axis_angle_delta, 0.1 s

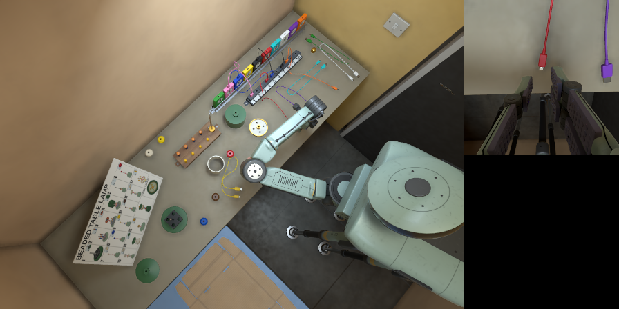R 466 -244 79, -3 1 -100, -29 -96 0, 24. Base. Camera 552 328 1440, 10 -21 -97, -87 -49 1

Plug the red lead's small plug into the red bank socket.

position: 0.6 -0.2 -0.9; rotation: 0.00 0.00 -1.00 2.0
base: 0.0 0.0 0.0
